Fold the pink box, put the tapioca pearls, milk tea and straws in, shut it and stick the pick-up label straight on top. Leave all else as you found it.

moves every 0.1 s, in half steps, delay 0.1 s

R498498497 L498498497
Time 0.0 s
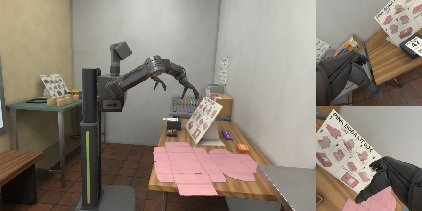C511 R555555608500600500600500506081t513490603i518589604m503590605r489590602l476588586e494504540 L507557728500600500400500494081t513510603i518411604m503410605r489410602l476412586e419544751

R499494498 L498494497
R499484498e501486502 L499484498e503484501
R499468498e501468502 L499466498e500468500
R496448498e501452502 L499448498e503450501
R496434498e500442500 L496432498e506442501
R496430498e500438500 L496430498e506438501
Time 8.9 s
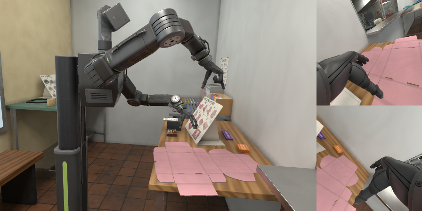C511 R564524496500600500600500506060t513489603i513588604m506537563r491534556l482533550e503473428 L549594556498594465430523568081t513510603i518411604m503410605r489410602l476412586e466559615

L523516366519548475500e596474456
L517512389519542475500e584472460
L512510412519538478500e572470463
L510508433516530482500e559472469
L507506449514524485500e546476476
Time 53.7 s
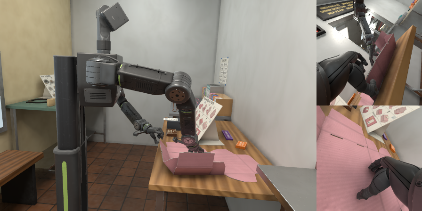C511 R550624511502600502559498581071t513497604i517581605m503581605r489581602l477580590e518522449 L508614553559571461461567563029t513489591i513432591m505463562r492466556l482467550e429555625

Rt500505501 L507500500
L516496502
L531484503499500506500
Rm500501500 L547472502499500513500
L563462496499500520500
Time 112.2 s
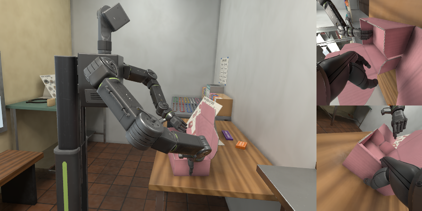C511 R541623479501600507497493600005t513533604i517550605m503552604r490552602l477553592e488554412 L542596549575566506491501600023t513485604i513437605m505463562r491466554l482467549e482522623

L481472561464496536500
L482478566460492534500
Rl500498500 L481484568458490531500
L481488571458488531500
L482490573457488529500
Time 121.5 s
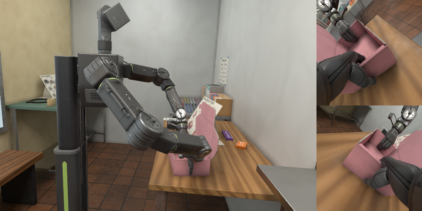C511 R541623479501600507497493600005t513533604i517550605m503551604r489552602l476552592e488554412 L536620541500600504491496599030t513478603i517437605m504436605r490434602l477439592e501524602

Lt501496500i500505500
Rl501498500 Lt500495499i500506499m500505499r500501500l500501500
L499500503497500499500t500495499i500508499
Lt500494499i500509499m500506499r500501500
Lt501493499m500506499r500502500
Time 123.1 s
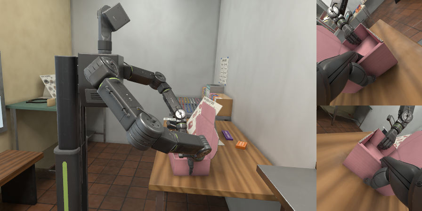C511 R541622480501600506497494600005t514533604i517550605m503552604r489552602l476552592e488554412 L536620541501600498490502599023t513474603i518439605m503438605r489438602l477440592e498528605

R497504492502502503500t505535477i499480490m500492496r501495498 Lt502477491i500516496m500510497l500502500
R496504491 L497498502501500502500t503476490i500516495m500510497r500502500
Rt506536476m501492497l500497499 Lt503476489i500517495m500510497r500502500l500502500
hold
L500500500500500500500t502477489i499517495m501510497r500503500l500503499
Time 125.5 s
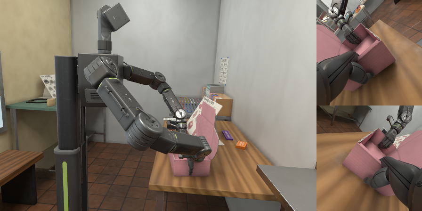C511 R541623478501600507498493600004t514534604i520549605m504550604r490551602l477552592e488554412 L536620542500600497491503600004t513466602i517450605m503449605r490448601l476447591e497529606

L499514498492500498500t502482491i499509496m500504498l500501500
L499516498t501483492i499508497
L499518498t501484493i499507498m500503499
L497520499t501485494
L497524499t501486495i500506498m500502500
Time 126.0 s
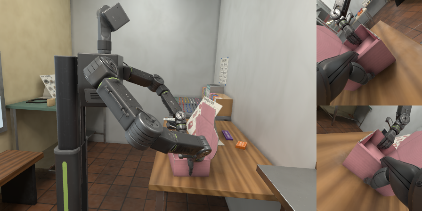C511 R540623478501600506497494600004t513533604i517549604m504550604r490551602l477551592e488554412 L536622542501600493491507599005t513467602i517450605m503449604r489448601l476447592e495532607

L497528499t501486494i500508497m501504498
L498530501
L497530502
Rt507537475r500496499 Lt501486495m500503499
hold
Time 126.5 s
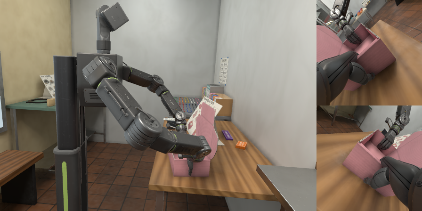C511 R540623478501600506497494600004t513533604i517549604m504550604r490551602l477551592e488554412 L537623542502600493491507599005t513468602i518451604m504450604r489448601l476447592e496533606

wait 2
L495526503
Lt501487495i500506498
L495528503t501489496i500505499m500502500r501500501
L495532503t501490497i500504499m500501500
Lt501492497i499503499
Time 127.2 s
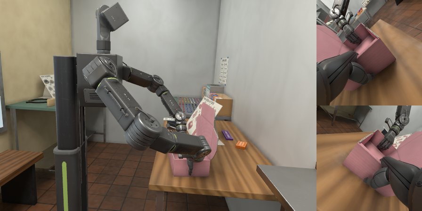C511 R540623478501600506497494600004t514534604i517549604m504550604r490551602l477551592e488554412 L537623541503600494491507599006t513469603i518451604m504450604r490448602l476448592e496533606

Lr500501500
Lt500492498
Lt500493498i500502499
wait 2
R501502504t503523489i500489495m500496498r500498499l501498500 L493512504t500496499i500501500
R501500509502500503500t500502500i500499500m500499500r500499500l500499500 L493498504t500499500i499500500m500499500
Rt500499500i500501500m500501500r500501500l500501500 L493494504t500501500i500499500r500499500l500499500
Rt500499499i500502500m500502500r500502500l500502500 Lt500502500i500499500m500498500r500498500l500498500
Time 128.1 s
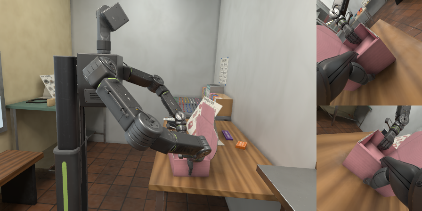C511 R540622479500600507497493600007t514531605i517550605m504550604r490551602l477551592e488554412 L537623541502600494491506599008t513470604i517450604m504449604r490448602l476448592e496533606

Rt500500499i500502500m500503500r500503500l500503500 Lt500502500i500498500m500498500r500497500l500497500
Rt500499499i500503500m500503500r500504500l500504500 Lt500502500i500497500m500497500r500496500l500496500
R497500502t500490500i500508501m500508501r500508500l500507500 Lt500509500i500491500m500492500r500492500l500491500
R498500501500500500500t500484500i500513501m500513501r500510500l500509500 Lt500511501i500490501m500490501r500491500l500490500
Ri500510500m500510501l500509500 Lt500510501i500491501l501492500
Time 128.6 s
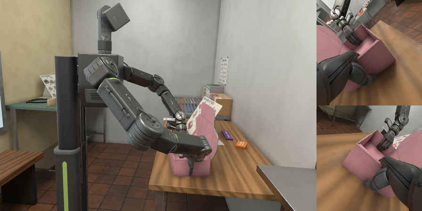C511 R540622479499600507497493600025t513522604i517558606m503559605r490559602l477559592e488554412 L536622542501600493491507599024t513478604i517442605m504441605r490440602l475439592e495532607

Rt499493500i500505500m500504500
Rt499499500 Lt500503500
R497494499m500499500 L498494501
R497464499l500501500 L498462501t500507500i500494500m500494500r500494500l501496500
R497426499 L498422501t500512500i500488500m500488500r500488500l501491500
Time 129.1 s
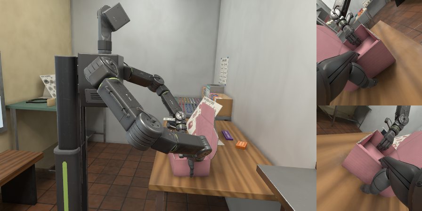C511 R540621479499600507497493600036t512515604i517563605m503563605r490564602l477565592e488553412 L536621542501600493491507599036t513485604i517436605m504436605r490436602l476434592e495531607

R498392494507500500500 L498386508493498500500t500516500i500484500m500484500r500484500l501487499
R494372485513502501500 L494372519487496499500t500518500i500482500m500482500r500484500l500487497
R481374462519508499500 L484396537489484498500t500516499i500485499m500484500r500486500l500488495
R467382440521516498500 L475432556493472497500l499490495
R450396420521524495500 L466468571498460497500r500494500
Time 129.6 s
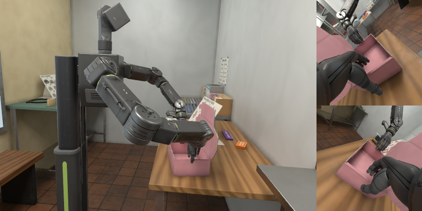C511 R539600475501599515501485599036t512515604i517563605m503563605r490564602l477565592e484544401 L535602546503599488484512598081t513508604i517412605m504412606r490413602l477416588e490518617

R439404406523530494500 L462490579501452497500
R430412400522534493500 L460502583503448498500i500499500l500498499
R429416399522534493500 L461506585503448498500t500501500
R440430415518528495500 L467508573503456498500e464458525
R452446433514522495500 L473506552502468499500e474472518
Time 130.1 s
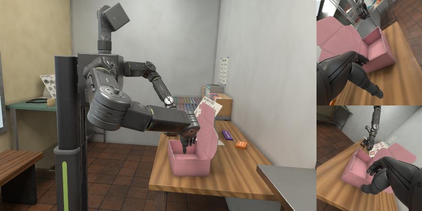C511 R527583458510596527519471594036t512515604i517563605m503563605r490564602l477565592e462526384 L529601562508599491454511588081t512511603i517412605m504411606r490410602l476412586e479509626

R465458449511518498500 L477506537501476502500e477486513
R470464455511516498500 L482506527500478500500
R472466459511514498500e456430489 L483504528502478499500e399586547
R469468458508514497500 L483504528503478498500e369626553
R470470460508514497500 L487502545508474497500e349640552
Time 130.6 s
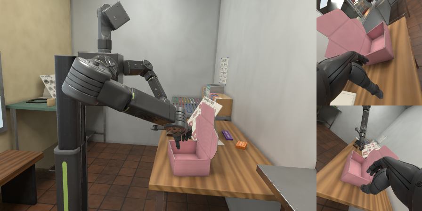C511 R521575449515593533529464589036t512515604i517563605m503563605r490564602l477565592e452511381 L524603564507599488445514582081t512511603i517412605m504411606r490410602l476412586e471515631

R469466461508514497500 L495496571514468493500e355616536
R471468461508514497500 L493498575513468494500e379588517
R473468460508514497500 L490500560509474496500e401572504
R471468457509514496500 L488502549508476497500e406574494
R467462452509516496500 L485504549505474497500e402580484
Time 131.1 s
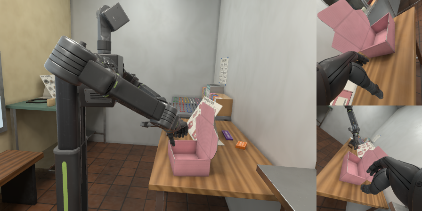C511 R516569441520591536536459584036t512515604i517563605m503563605r490564602l477565592e443500381 L523603574511599496431510572081t512511603i517412605m504411606r490410602l476412586e448534635

R462458448512518497500 L478506553505470497500e399580477
R457452444512520497500 L476506560505466497500e398576470
R448442431515524494500 L473508571506460498500e395578460
R441432417517528493500 L474508583504454499500e394582447
R433424405520532494500 L480510598503450501500e406574443
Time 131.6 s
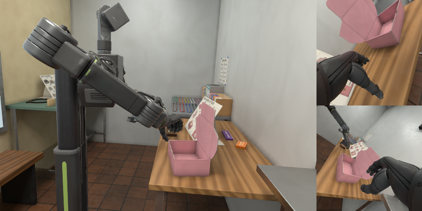C511 R508559430528587540546451574036t512515604i517563605m503563605r490564602l477565592e428490384 L519604585513599501418510556081t512511603i517412605m504411606r490410602l476412586e430549629

R432422404522534493500 L488512610502450503500e426566444
R446438428517526493500 L503514621501450504500e455564444
R468464456 L518514630498452508500e487572441
R485484481 L536514638497456509500e522578439
L548514642493458512500e555578438
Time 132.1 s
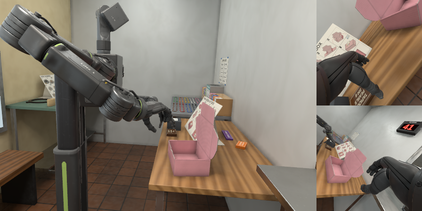C511 R499549417538582543554442561036t512515604i517563605m503563605r490564602l477565592e413484391 L520606608508600504404506527081t512511603i517412605m504411606r490410602l476412586e421561619

L556516643491458511500e579562453
R500500500 L557516638489460512500e592534476
L544510603491470508500
L527504561
hold
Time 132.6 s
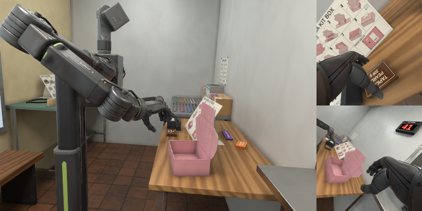C511 R500549417538582543554442561036t512515604i517563605m503563605r490564602l477565592e413484391 L528609632500600500400500504081t512511603i517412605m504411606r490410602l476412586e434568614

L507498507
hold
hold
hold
hold
R500500500
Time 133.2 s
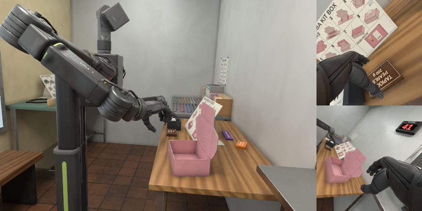C511 R500549417538582543554442561036t512515604i517563605m503563605r490564602l477565592e413484391 L529609633500600500400500503081t512511603i517412605m504411606r490410602l476412586e436568614

hold
R499500498
R499500498
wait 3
Li501499500r500501500
Lr500516501l500505503
Li502499500m501500500r500542491l502528506
Lm502500500r502553467l506551491
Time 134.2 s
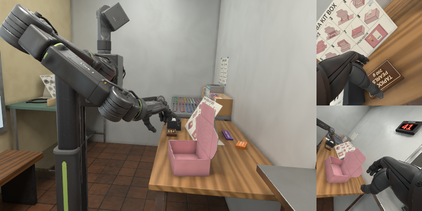C511 R500549417538582543554442561036t512515604i517563605m503563605r490564602l477565592e413484391 L530609632500600500400500503081t512511603i518411604m504411606r489429603l477420590e436568614

Lr502537457l506549467
Li501500500r502515466l503527460
Ll501505473
Lr500501494l501499492
L498502501r500500496l500499497
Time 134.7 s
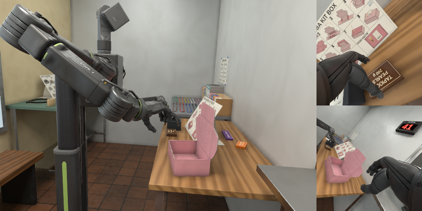C511 R500549417538582543554442561036t512515604i517563605m503563605r490564602l477565592e413484391 L530609632500600500400500503081t512511603i520412605m505411606r492467559l482468552e436568614

L498524501
L498552501
L498564501
L498564501
L500556500
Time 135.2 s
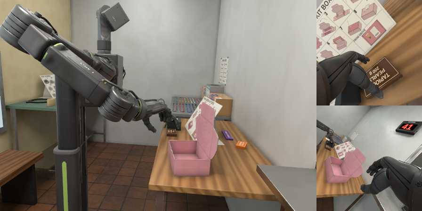C511 R500549417538582543554442561036t512515604i517563605m503563605r490564602l477565592e413484391 L529617633500600499400500503081t512511603i520412605m505411606r492467556l482467550e436570612

L499550498
L499536498
L497522499
hold
hold
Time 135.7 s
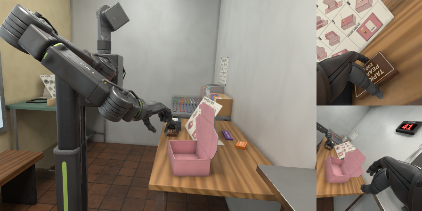C511 R500549416538582543554442561036t512515604i517563605m503563605r490564602l477565592e413484391 L530624633500600500400500503081t512511603i520412605m505411606r492467556l482467550e437572610

hold
hold
Li500499500
L498500501
L497500502i500499500
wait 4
Lt500498501i500502501m500501500
